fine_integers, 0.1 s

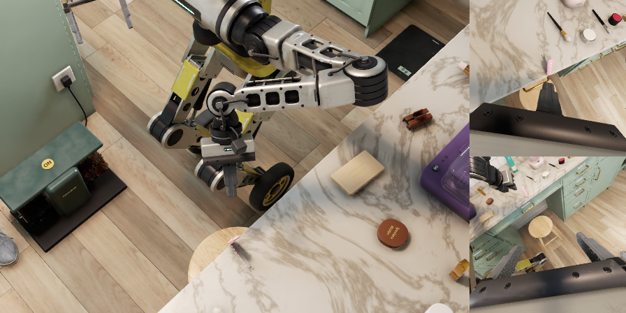R 306 -62 252, 28 69 -67, 89 -44 -7, 110. L 348 401 131, 37 47 -80, 79 -61 0, 0. Camera 753 839 1266, -36 -37 -86, -71 70 -1
30629,-6185,25185,-21386,-12833,-8942,11000,34793,40126,13102,-24652,-12106,-8172,0

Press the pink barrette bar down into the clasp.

30625,-6181,25182,-21387,-12833,-8940,11000,35797,40954,12202,-24660,-12101,-8174,0
